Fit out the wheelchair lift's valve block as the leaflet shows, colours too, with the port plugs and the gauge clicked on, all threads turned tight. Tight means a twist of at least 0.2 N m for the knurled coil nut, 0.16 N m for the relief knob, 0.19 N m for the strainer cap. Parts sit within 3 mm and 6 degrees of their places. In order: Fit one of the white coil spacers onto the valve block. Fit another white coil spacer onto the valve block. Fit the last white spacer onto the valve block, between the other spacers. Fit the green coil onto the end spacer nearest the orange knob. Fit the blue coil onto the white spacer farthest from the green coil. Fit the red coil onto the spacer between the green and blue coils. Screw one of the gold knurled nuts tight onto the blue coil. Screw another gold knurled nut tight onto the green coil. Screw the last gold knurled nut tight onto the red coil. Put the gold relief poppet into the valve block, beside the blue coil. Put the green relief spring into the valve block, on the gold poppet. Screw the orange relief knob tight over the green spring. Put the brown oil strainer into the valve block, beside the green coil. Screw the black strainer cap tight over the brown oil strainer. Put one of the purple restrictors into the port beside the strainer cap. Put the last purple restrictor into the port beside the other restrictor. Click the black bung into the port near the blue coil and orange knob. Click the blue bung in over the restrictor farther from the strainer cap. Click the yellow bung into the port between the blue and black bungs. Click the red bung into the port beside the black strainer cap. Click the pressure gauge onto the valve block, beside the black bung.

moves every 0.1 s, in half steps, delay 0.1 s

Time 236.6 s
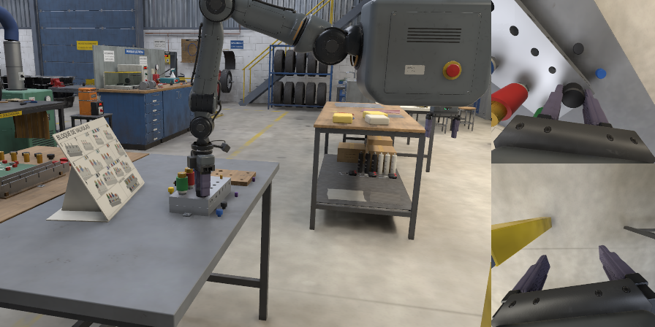C513 R701573687500600500400500504094e741479631 L469606584500600500544500410039e482461576

L500500500500496500510
L500500500500494500500
L500500500500486500500
L500500500500472500500
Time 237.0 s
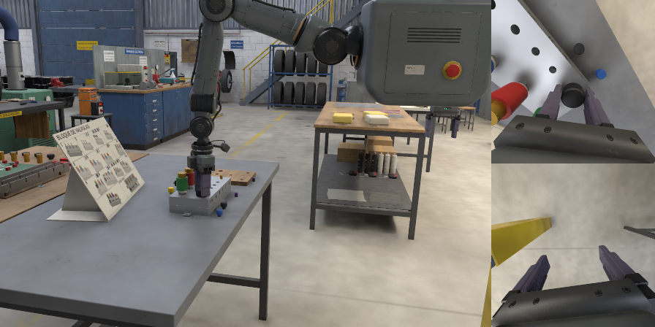C513 R701573687500600500400500504094e741479631 L469606584500600500547500412049e482461576

L500500500500438500500
L500500500500404500500
L500500500500390500500e499504474
L500500500500388500500
